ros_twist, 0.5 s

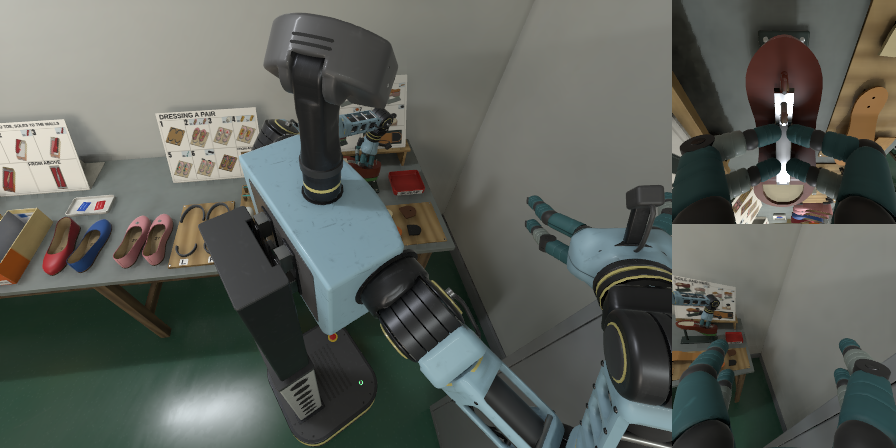R 297 -276 677, 80 53 -29, 60 -72 34, 112, tips 19 -66 131, 19 66 131, -19 66 131, -19 -66 131. L 494 466 136, -27 12 -95, -43 -90 1, 3, tips 19 10 109, 19 -10 109, -19 -10 109, -19 10 109. Base. Camera -118 -312 975, 33 53 -78, 84 -54 0

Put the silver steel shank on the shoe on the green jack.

right_twist: {linear: {x: 0.000, y: 0.000, z: 0.000}, angular: {x: 0.00, y: 0.00, z: 0.00}}
right_gripper: {position: 0.112}
right_thumb: {thumb_x: 0.000, thumb_y: 0.000, thumb_z: 0.000}
right_index: {index_x: 0.000, index_y: 0.000, index_z: 0.000}
right_middle: {middle_x: 0.000, middle_y: 0.000, middle_z: 0.000}
right_ring: {ring_x: 0.000, ring_y: 0.000, ring_z: 0.000}
left_twist: {linear: {x: 0.000, y: 0.001, z: -0.001}, angular: {x: 0.00, y: 0.00, z: 0.00}}
left_gripper: {position: 0.007}
left_thumb: {thumb_x: 0.000, thumb_y: 0.010, thumb_z: 0.004}
left_index: {index_x: 0.000, index_y: -0.011, index_z: 0.004}
left_middle: {middle_x: 0.000, middle_y: -0.010, middle_z: 0.004}
left_ring: {ring_x: 0.000, ring_y: 0.009, ring_z: 0.004}
cmd_vel: {linear: {x: 0.000, y: 0.000}, angular: {z: 0.000}}
